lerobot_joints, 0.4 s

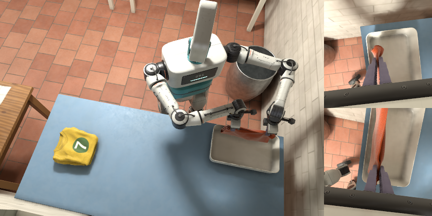R joints 91 -7 -84 81 83 -89 25, 424 143 196, 14 12 -98, 88 -47 7, 9. L joints 94 55 -90 100 -100 94 106, 511 329 194, 16 17 -97, 88 -47 6, 7. Torso joints 387. Base. Camera 740 -409 1536, -39 13 -91, 30 95 1
{"right_j1.pos": 91.4, "right_j2.pos": -6.8, "right_j3.pos": -84.4, "right_j4.pos": 80.8, "right_j5.pos": 82.5, "right_j6.pos": -88.5, "right_j7.pos": 25.4, "right_grip.pos": 7, "left_j1.pos": 94.5, "left_j2.pos": 54.9, "left_j3.pos": -89.7, "left_j4.pos": 99.9, "left_j5.pos": -100.3, "left_j6.pos": 93.9, "left_j7.pos": 106.5, "left_grip.pos": 6, "t1.pos": 386.6, "forward.pos": 0.0, "left.pos": 0.0, "turn_left.pos": 0.0}

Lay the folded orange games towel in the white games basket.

{"right_j1.pos": 89.6, "right_j2.pos": -6.7, "right_j3.pos": -88.3, "right_j4.pos": 81.4, "right_j5.pos": 81.2, "right_j6.pos": -84.6, "right_j7.pos": 26.0, "right_grip.pos": 4, "left_j1.pos": 92.1, "left_j2.pos": 55.4, "left_j3.pos": -92.5, "left_j4.pos": 100.7, "left_j5.pos": -102.7, "left_j6.pos": 89.2, "left_j7.pos": 107.8, "left_grip.pos": 4, "t1.pos": 384.8, "forward.pos": -0.1, "left.pos": 0.0, "turn_left.pos": 0.0}
